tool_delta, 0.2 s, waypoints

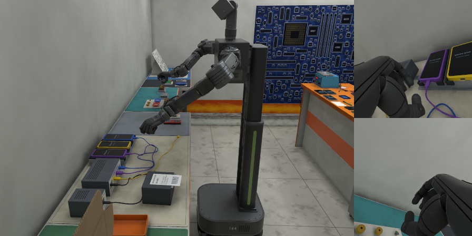R -128 483 2113, -50 84 22, -72 -54 44, 7, tips 15 25 91, 15 53 92, 6 37 62, -8 34 55, -18 33 50. L -155 561 1302, -36 93 -2, 77 31 57, 9, tips 14 -24 90, 15 -55 92, 5 -37 62, -8 -33 55, -18 -33 50. Base. Camera 681, 0 34 94, 100 1 0

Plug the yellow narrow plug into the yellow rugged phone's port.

R500500500500500500501t500500500i500500500m500500500l500500500 L519550492505505523501t501500500i500500500m500500499r500500500l500500500
